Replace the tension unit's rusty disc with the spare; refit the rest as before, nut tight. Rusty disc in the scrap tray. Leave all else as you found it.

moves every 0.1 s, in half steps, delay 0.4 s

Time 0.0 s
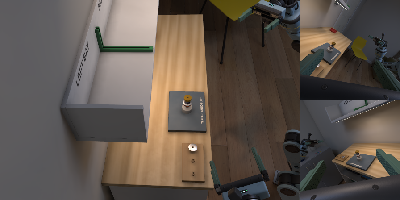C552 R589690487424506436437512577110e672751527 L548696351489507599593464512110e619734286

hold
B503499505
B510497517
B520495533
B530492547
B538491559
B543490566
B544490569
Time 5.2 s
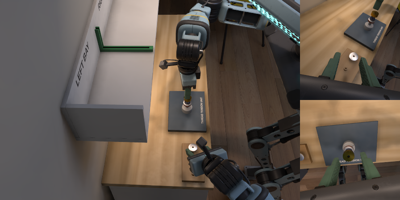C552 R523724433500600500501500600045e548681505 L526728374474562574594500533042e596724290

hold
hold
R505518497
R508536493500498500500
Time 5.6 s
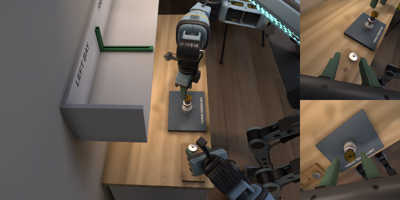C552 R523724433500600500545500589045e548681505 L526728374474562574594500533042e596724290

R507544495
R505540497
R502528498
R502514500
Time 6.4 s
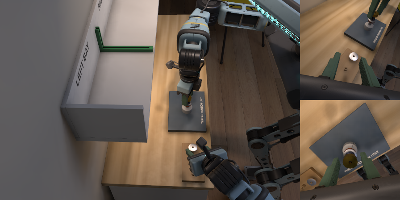C552 R524734432500600500545500590045e548686505 L526728374474562574594500533042e596724290

R500500500500500500460
hold
hold
hold
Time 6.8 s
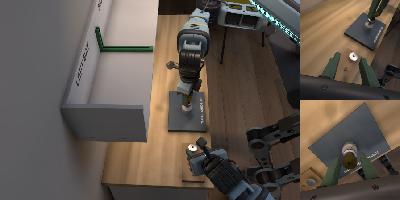C552 R524734432500600500545500589034e548686505 L526728374474562574594500533042e596724290

R500500500500454500500
R500500500500408498500
R500500500500390498500e499500496
R500500500500390498500
R500500502500390498500
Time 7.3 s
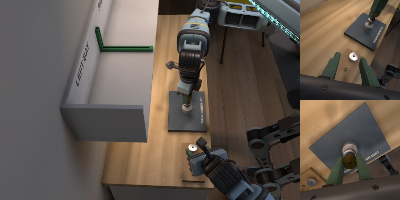C552 R524734432500600500541500591027e548686505 L526728374474562574594500533042e596724290

R500500502500390498500
R500500502502390498500
R500500502502390498500
R500500502502390498500
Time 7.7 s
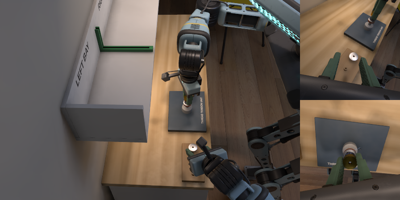C552 R524734432500600499463500593027e548686505 L526728374474562574594500533042e596724290

R500500502502390498500e500496498
R500500502502390498500
R500500502502390498500
R500500502502390498500
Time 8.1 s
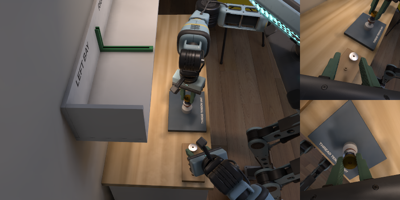C552 R524734432500600499407500536027e548688505 L526728374474562574594500533042e596724290

R498500502500390498500
R498500502500390498500
R498500502502390498500
R498500502502390498500
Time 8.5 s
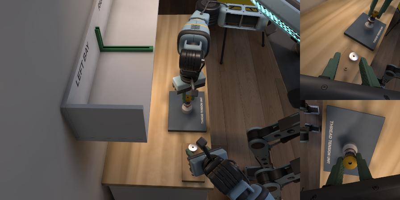C552 R524734432499600500410499456027e548688505 L526729374474562574594500533042e597723290

R498500502502390498500
R498500502502390498500
R498500502502390498500
R498502502502390498500
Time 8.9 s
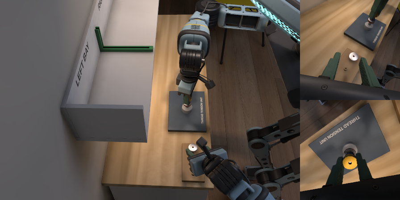C552 R524734432499600499471499404027e548689505 L526728374474562574594500533042e597723290

R498502500502398498500e499494496
R498502500502436500500
hold
R498502500502496500500
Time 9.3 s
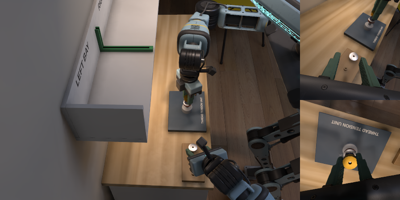C552 R524734432500600499550499413027e548690505 L526728374474562574594501533042e597723290

hold
hold
R498502500502502500510
hold
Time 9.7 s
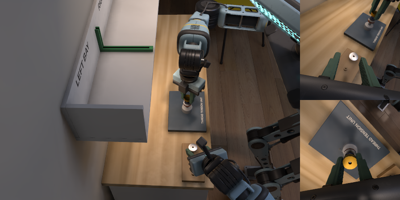C552 R524734432500600499579500439027e547690505 L526728374474562574594500533042e596724290

R500500500
hold
R502498500500508500500
R500500500500546500500
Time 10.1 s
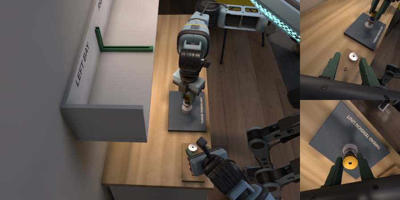C552 R524734432500600500579500439036e547690505 L526728374474562574594501533042e597724290

R500500500500588500500
R500500500500608502500
R500500500500612502500
R500500500500612502500
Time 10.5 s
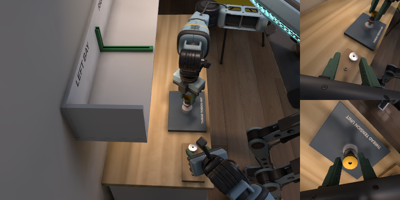C552 R524734432500600500575500434037e547689505 L526728374474562574594500533042e597724290

R500500500500612500500
R500500500500612500500e500492500
R500500500500612502500
R500500500500612502500
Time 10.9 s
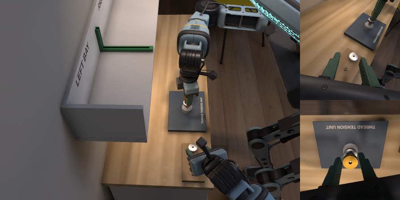C552 R524734432500600500505500400037e547689505 L526728374474562574594500533042e597724290

R500500500500612502500
R500500500500612502500
R500500500500612502500
R500500500500612500500e500494500
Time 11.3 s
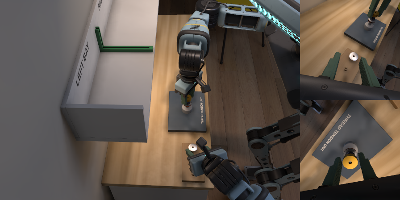C552 R524734432500600500430500429037e547688505 L526728374474562574594500533042e596724290

R500500500500612500500
R500500500500612502500
R500500500500612502500
R500500500500612500500
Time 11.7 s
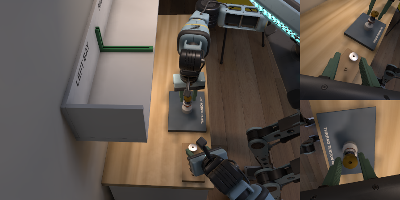C552 R524734432500600500400500505037e547688505 L526728374474562574594500533042e596724290

R500500500500612500500e500490498
R500500500500612502500
R500500500500612502500
R500502500500612500500
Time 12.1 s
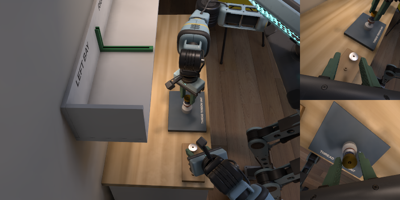C552 R524734432500600500437500577037e548687505 L526728374474562574594500533042e596724290

R500500500500612500500
R500500500502612502500
R500500500502614502500
R500500500500614502500e500488498
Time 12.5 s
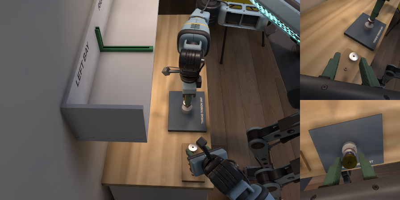C552 R524734432500600500515500599037e548686505 L526728374474562574594500533042e597724290

R500500500500606500463
R502498500500572500500
R502500500500534500500
R502498500500506500500
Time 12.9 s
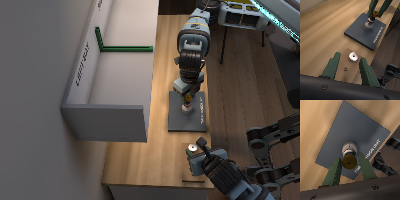C552 R524734432500600500584500555037e548685505 L526728374474562574594500533042e596724290

R502498500500484500500
R502498500500444500500
R502498500500406498500
R502498500500388498500
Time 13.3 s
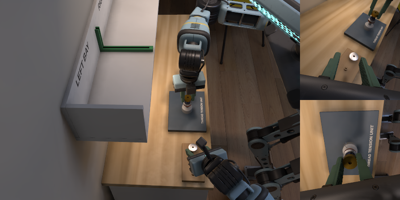C552 R524734432500600500599500513027e548684505 L526728374474562574594500533042e596724290

R504498501500386498500
R504498501500386498500
R504500501501386496500
R504500501501386496500e500500500
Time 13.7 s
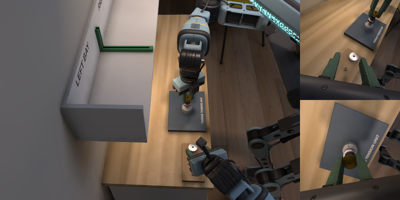C552 R524734432499600500582501558027e548685505 L526728374474562574594500533042e596724290

R504500501503386497500
R504500501502386498500
R504500501502386498500
R504500501502386498500
